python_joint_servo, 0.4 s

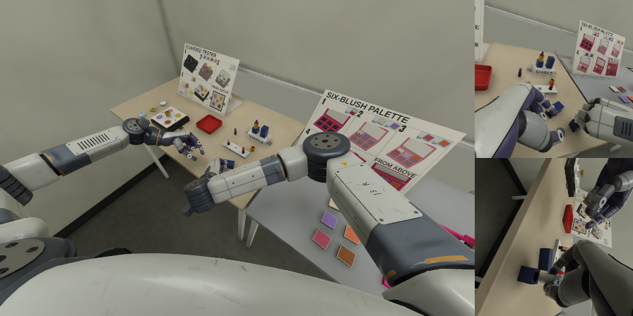R joints 75 -8 -110 101 22 -102 57, 447 103 64, 46 -54 -71, 75 66 0, 5, tips 16 33 124, 16 62 125, 6 44 66, -10 41 59, -21 41 53. L joints 48 68 -65 95 139 -50 -17, 481 222 121, -40 -72 -57, -88 48 0, 12, tips 15 -28 124, 15 -66 126, 7 -44 74, -10 -40 66, -21 -39 59. Torso joints 739. Base. Head 9 52. Camera 124 12 593, 61 9 -79, 15 -99 0
right.servo_j([1.304, -0.136, -1.912, 1.758, 0.382, -1.788, 0.996])
right.gripper.move(0.005)
right.move_thumb(0.016, 0.033, 0.124)
right.move_index(0.016, 0.062, 0.125)
right.move_middle(0.006, 0.044, 0.066)
right.move_ring(-0.010, 0.041, 0.059)
right.move_little(-0.021, 0.041, 0.053)
left.servo_j([0.832, 1.190, -1.128, 1.657, 2.425, -0.866, -0.291])
left.gripper.move(0.012)
left.move_thumb(0.015, -0.028, 0.124)
left.move_index(0.015, -0.066, 0.126)
left.move_middle(0.007, -0.044, 0.074)
left.move_ring(-0.010, -0.040, 0.066)
left.move_little(-0.021, -0.039, 0.059)
torso.move(0.739)
base.move(0.000, 0.000, 0.000)
head.move(0.154, 0.908)

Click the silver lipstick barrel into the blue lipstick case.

right.servo_j([1.282, -0.129, -1.914, 1.756, 0.348, -1.785, 0.998])
right.gripper.move(0.000)
right.move_thumb(0.016, 0.038, 0.122)
right.move_index(0.016, 0.057, 0.124)
right.move_ring(-0.010, 0.042, 0.059)
left.move_thumb(0.015, -0.028, 0.125)
left.move_index(0.015, -0.067, 0.126)
left.move_middle(0.007, -0.043, 0.073)
left.move_ring(-0.010, -0.039, 0.066)
